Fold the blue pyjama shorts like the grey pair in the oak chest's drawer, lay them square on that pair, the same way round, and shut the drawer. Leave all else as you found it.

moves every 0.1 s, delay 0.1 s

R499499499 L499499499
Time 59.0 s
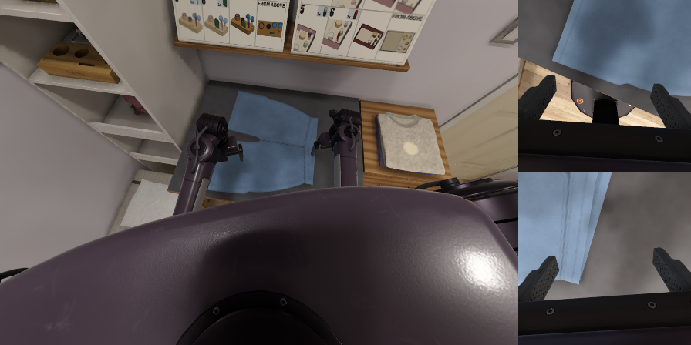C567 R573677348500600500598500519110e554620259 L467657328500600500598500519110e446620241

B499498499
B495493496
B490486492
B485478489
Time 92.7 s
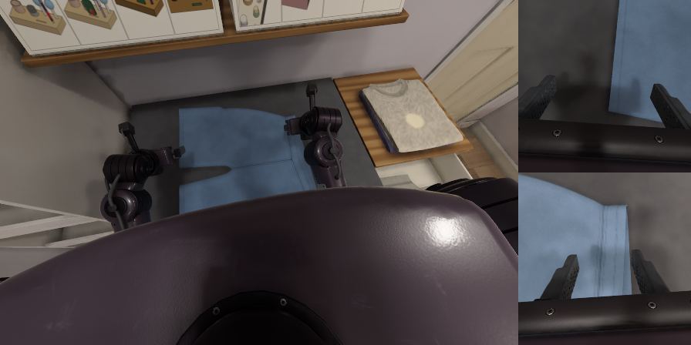C567 R532633351489582556598500520061e556620238 L421632325488577563598500519110e448618207

hold
hold
hold
hold
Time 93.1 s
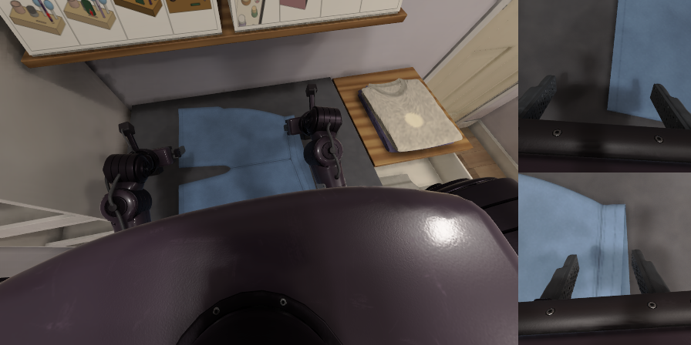C567 R532633352489582556598500520061e555620238 L421632325488577563598500519110e447618208

hold
R500501502499500500500 L501502506499500500496
R499502505497500499500 L502506514498500500490
R499503508497500499500 L502507520498500500500
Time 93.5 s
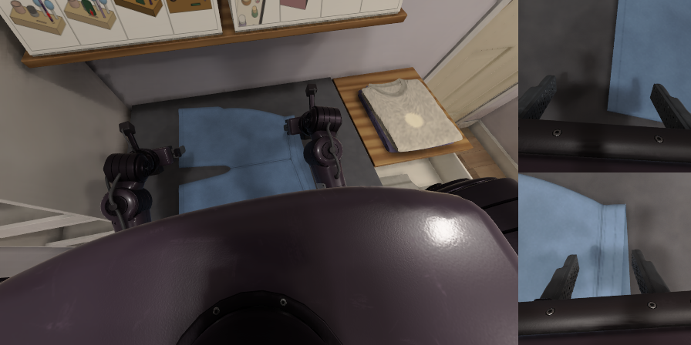C567 R531634353489583555598500520061e555620241 L421633328488578562598500519110e443619211

R499504508497500499500 L503508521497500499484
R498505507496500500500 L503507522497501499500
R499504508496500500497 L504507524497501499493
R499504509495501499500 L503508525497500500500
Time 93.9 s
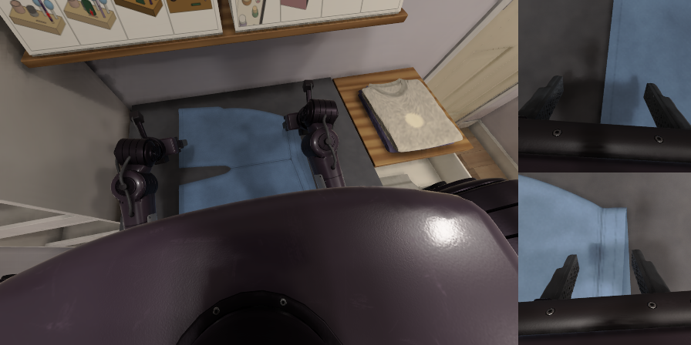C567 R531636356490586550598500520061e554621247 L422636337489580558598500519088e439621222

R499505510495501499500 L503507527497500500493
R499505510496500499500 L502506528497501499500
R498505510495500499500 L502506528497501499494
R498505510495500499500 L502505528496500499500
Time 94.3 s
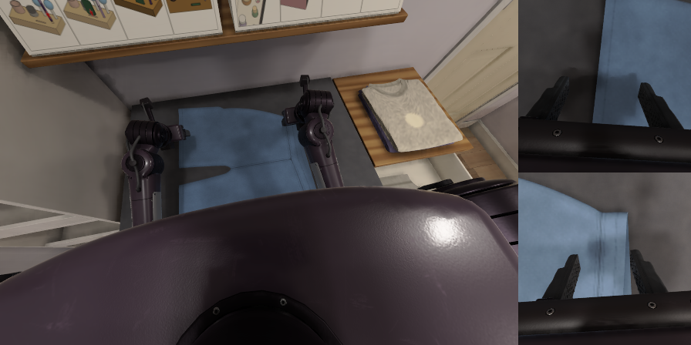C567 R530638361492589544598500519058e554621256 L423640350490584554598500518074e436620235

R498505510495500499500 L502504529496500499495
R499504510495500499500 L502503529496500499500
R499504510495500499500 L501503528496500499496
R499505510496501499500 L501503528496500499500
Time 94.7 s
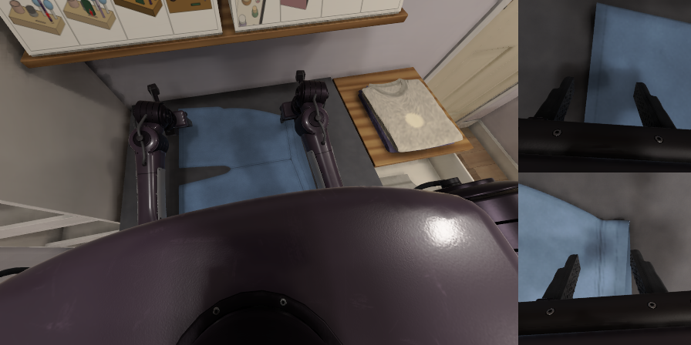C567 R530641365493593537598500519058e552620264 L424642363491587548598500518065e435617251

R498505509496501499497 L501502528496500500496
R498504509496500499500 L501501526496500500500
R499503508496500500497 L500501523497500499500
R500501504497500500500 L500500513498500499500
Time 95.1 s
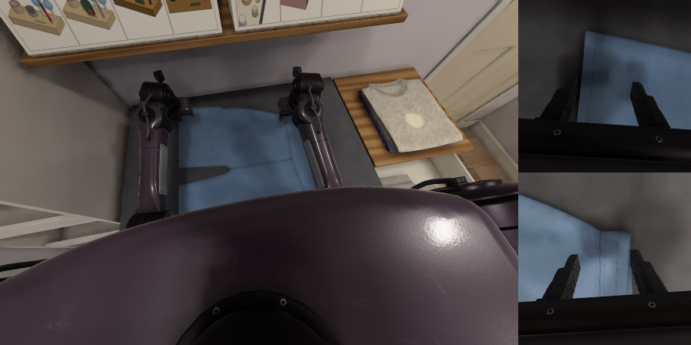C567 R529643370495595530598500518058e550618270 L425644375492590542598500518061e434611264

R500500500
L500498499500500500497
R499500501499500500500 L499499506
R499502505498500499500 L499501516498500500500
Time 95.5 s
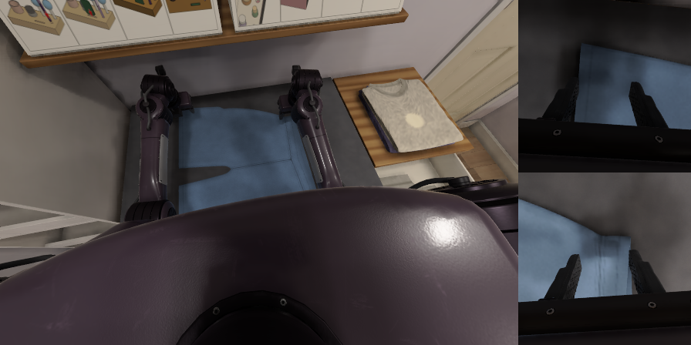C567 R529643371495596528598500518055e550618272 L425644378492591541598500518058e434610267

R499503505498500499500e494497507 L500501515
R500501502
hold
hold
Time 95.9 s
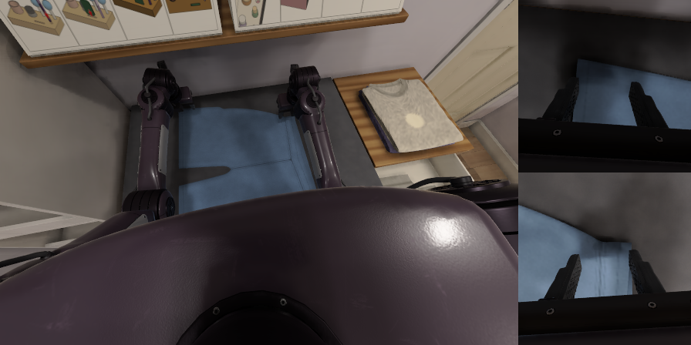C567 R528645372496596526598500518055e549617272 L425645382492592539598500518058e434607270

Re494499503
R500500500 L500500500500500499497
R499501502499500500500 L499500507499500499500
R499501504498500500500 L499499513498500500500
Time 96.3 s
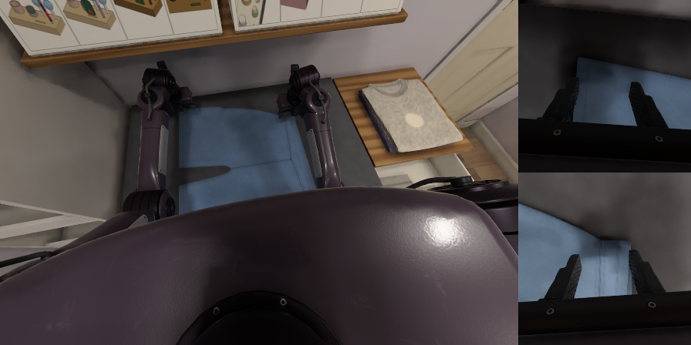C567 R528645373496596526598500518055e547617273 L425645383493592539598500518058e434606273

R500501503498500500500 L500499510498500500500
hold
hold
hold
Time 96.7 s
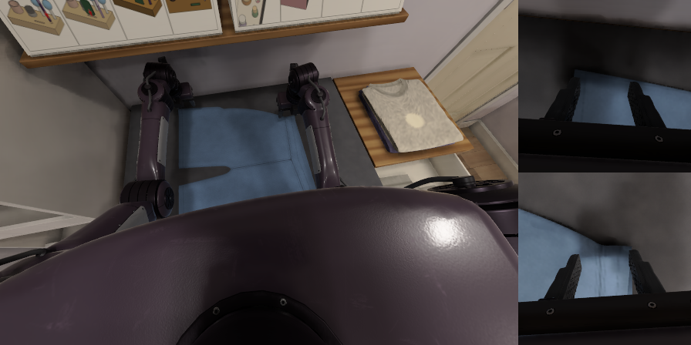C567 R528645374496597524598500518055e547616274 L425645386493593537598500518055e434603275

R500499499 L499499499
hold
hold
hold
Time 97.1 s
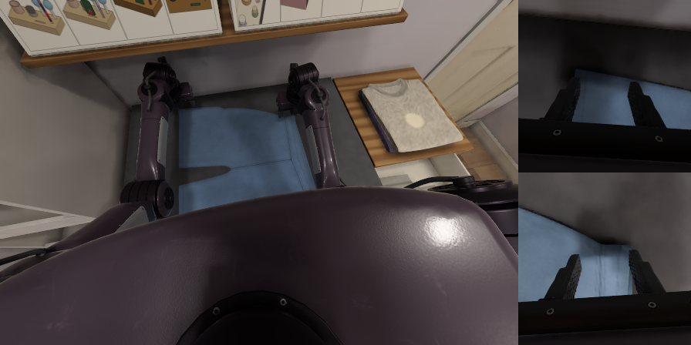C567 R528645374496597524598500518055e547616275 L424645387493593537598500518055e434603276

hold
R500500499 L500500498
R500502499 L501503499498500500500
R499504500499500500500 L501505499497500499500
R499505500 L501504500498500499500
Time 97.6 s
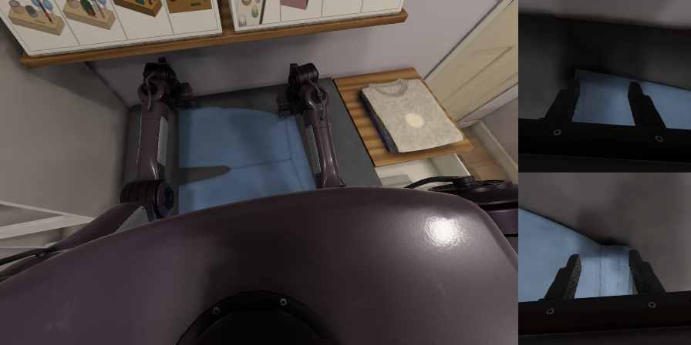C567 R528646374496597524598500518055e547616275 L425646387493593535598500518055e434602277

R499505500499500500500 L501504499498500500500
R500504499 L501504499497500500500
R500504499499500499500 L501505499497500499500
R500505499 L501505499497500499500
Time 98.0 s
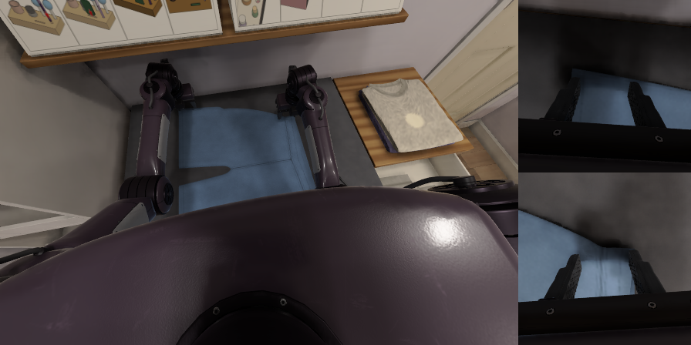C567 R528648374496597522598500518055e547616276 L425648387494595531598500518055e434601279

R499504500499500500500 L500505499497500500500
R499504500 L500504499498500500500
hold
hold
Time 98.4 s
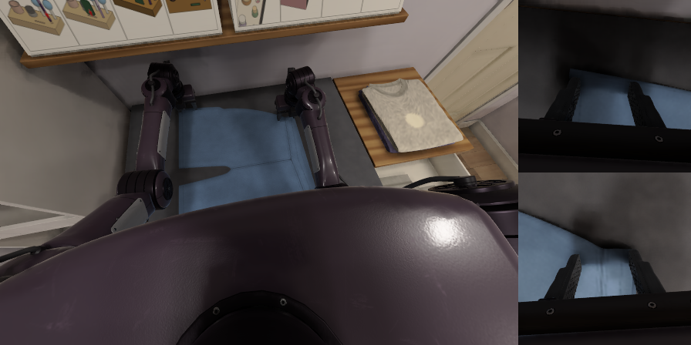C567 R528651374496598521598500518055e547616276 L425651387495596528598500518055e434599281

L501499498
hold
hold
R500501500 L500500499
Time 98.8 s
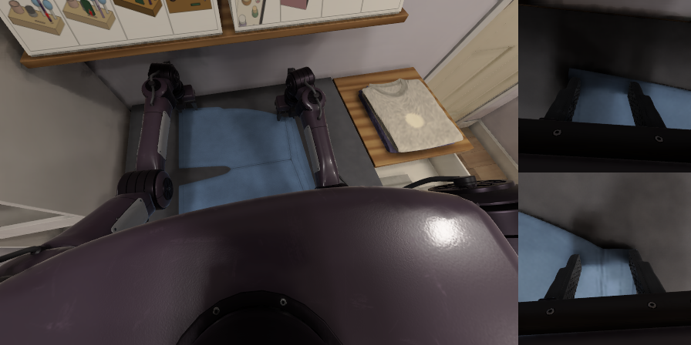C567 R528650375496598521598500518055e547616276 L425651387495596528598500518055e434599281

R500502500 L500501499
R500502499
R500502499 L500500499
R500502499
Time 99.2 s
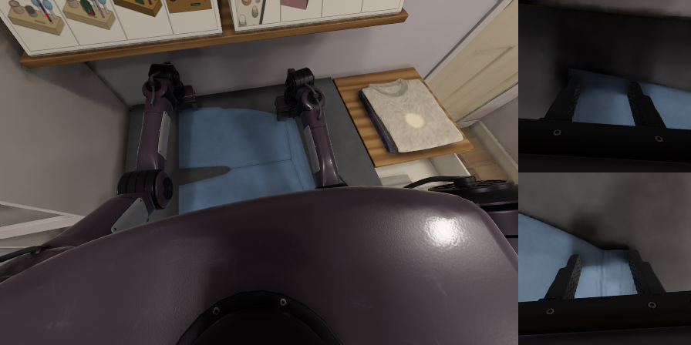C567 R528652375496598521598500518055e547616276 L425651387495596528598500518055e434599281

R500501500 L500500500
R500501500 L500500500
L500500499
R500501499 L500501499
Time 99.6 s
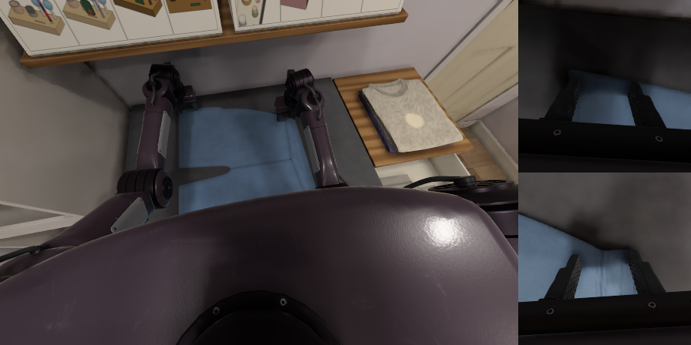C567 R528652375496598521598500518055e547616276 L425652387495596528598500518055e434599281

hold
L500500499
R500502500
L500500499
hold
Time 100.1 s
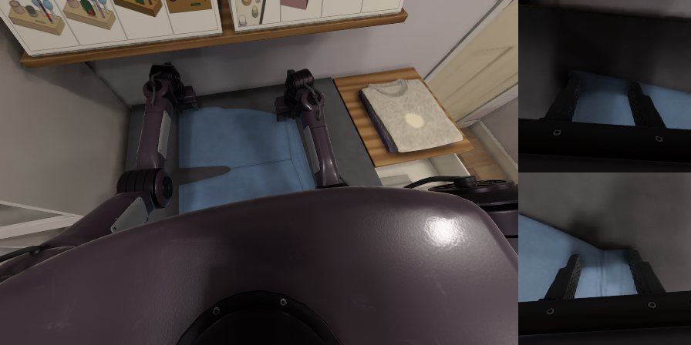C567 R528652375496598521598500518055e547616277 L425652387495596528598500518055e434599281

hold
L500500499
L500501499
R500503500
L500501500
L500502500499500500500
hold
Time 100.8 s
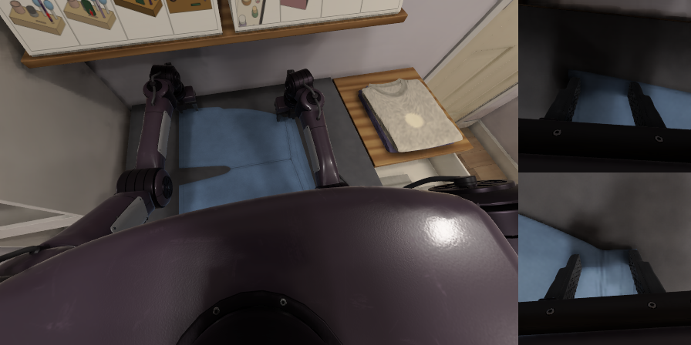C567 R528652376497598521598500518055e547616277 L425652388495596528598500518055e434598282

R500503500500500500491 L500502500500500500490
L500502500500500500490
L500503500500500500490
hold
L500502499500500500505
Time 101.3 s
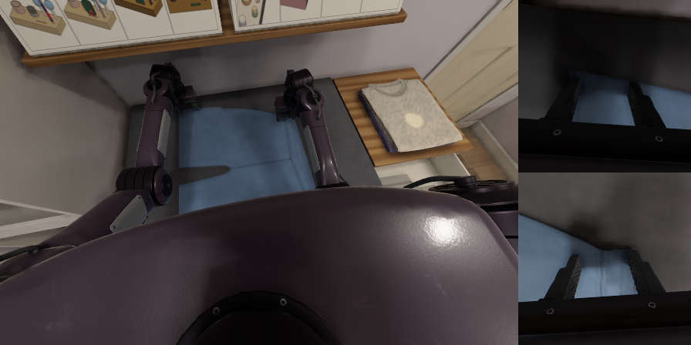C567 R528652376497598521598499518049e548616278 L425652388495596527598500518046e434598283

R499503499500500501503 L499502499500500500504
R499503499500500501496 L499503499500500500497
hold
hold
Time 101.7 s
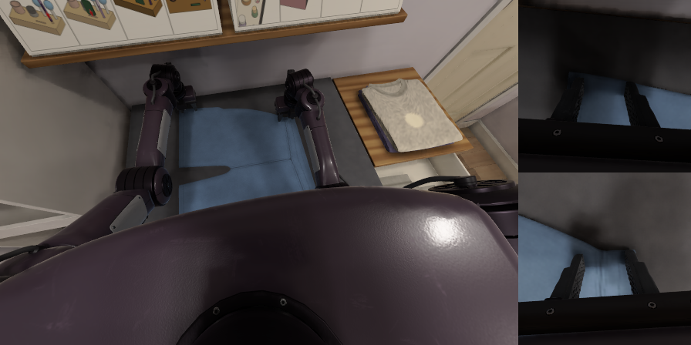C567 R528652376496598521598500518046e547616277 L425652388495596527598500518043e434598283

hold
hold
hold
R499503499499500500493 L500503499500500500493
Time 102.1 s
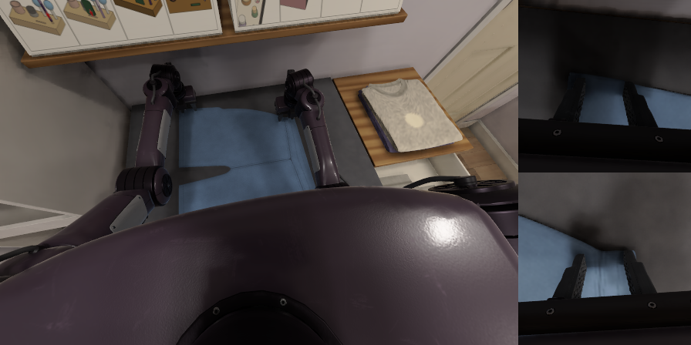C567 R528652376496598521598500518043e547616277 L425652388495596527598500518043e434598283

hold
L500503499500500500493
hold
R499504499
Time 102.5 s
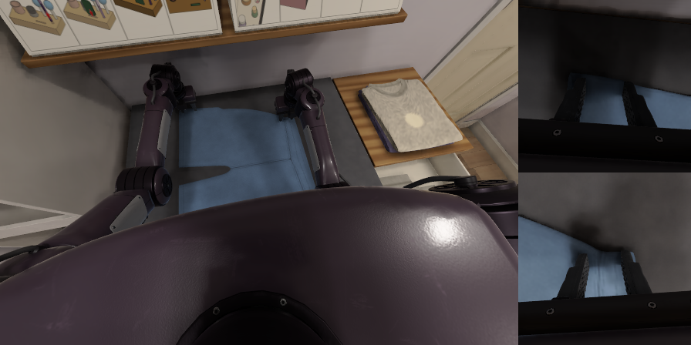C567 R528652376497598520598500517037e547616278 L425652388495596527598500518037e434598283

hold
R499503499500500500494 L499503498500500500494
hold
L499504499
R499503499500499501500
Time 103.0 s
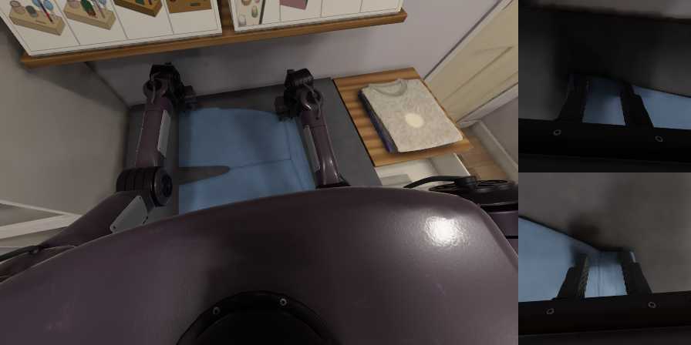C567 R528652376497598521599499517036e547616278 L425652388495596528598500518032e434598283

L500503498
hold
R499504499500500500494 L499504498500500500493
hold
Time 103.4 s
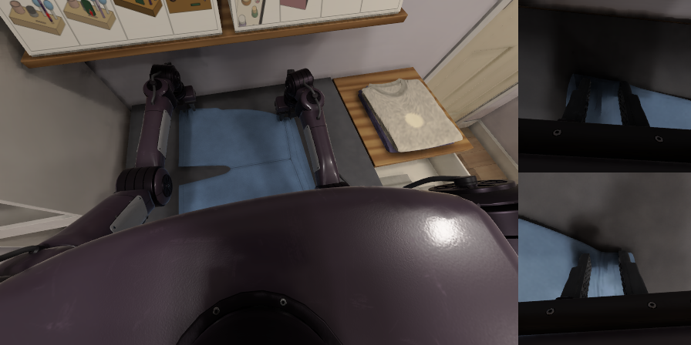C567 R528652376497598521598500518026e547616278 L425652388495596528598500518026e434598282

R499503499500500500493 L499504498499500500494
hold
R499504499499500501494 L500504499500500500493
hold
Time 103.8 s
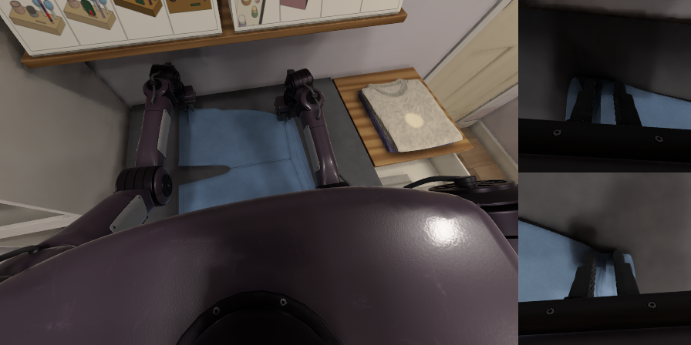C567 R528652376496598521598500517015e547616278 L425652388495596528598500518015e434598283

R499504498500500500494 L499503498500500500495
hold
R499503499500500500496 L500504499499500500496
hold
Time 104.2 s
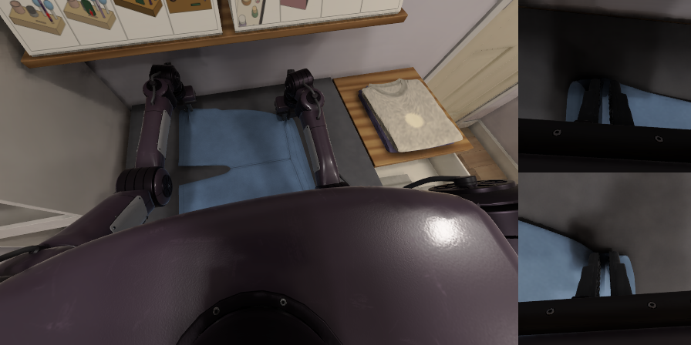C567 R527652376497598521599500517006e547616278 L425652388495596528598500518005e434598283

R500504499
hold
L500503498
L500503498500500500490
L500504499
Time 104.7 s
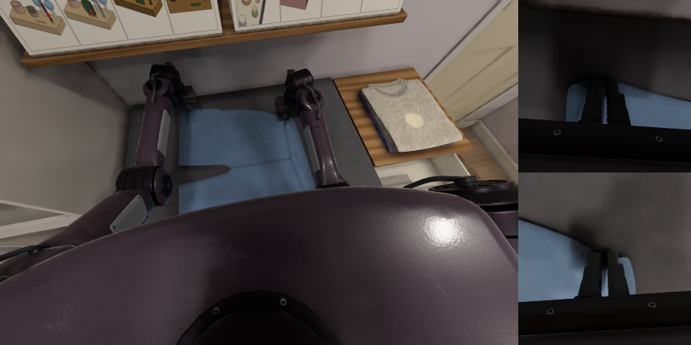C567 R527652376496598521599500517007e547616277 L425652388495596528598500518002e434598283

hold
hold
L499504498
hold
L499505498
hold
hold
L499504498
hold
hold
L499505498
hold
L499504498
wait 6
L499505498
hold
L499504498
hold
hold
hold
hold
hold
L499505498
hold
hold
L499504498
hold
hold
L499505498
hold
hold
L499504498
hold
L499505498
hold
hold
L499504498
hold
hold
L499505498
hold
L499504498
hold
hold
hold
hold
R500502497501499500500 L499502496501500500500
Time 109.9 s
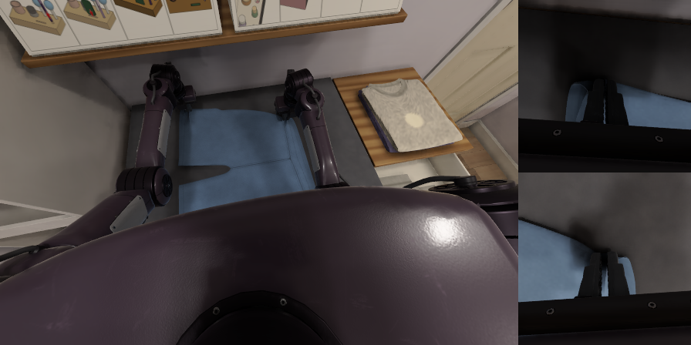C567 R527652376496598521599500517007e547616278 L425652389495596528598500518002e434598283

R500500496502499500500 L500499494502500501500
R500498495502500501500 L500496492503500501500
R501497494503500501490 L500492490504500501500
R501495494503499500500 L501489490505500501500
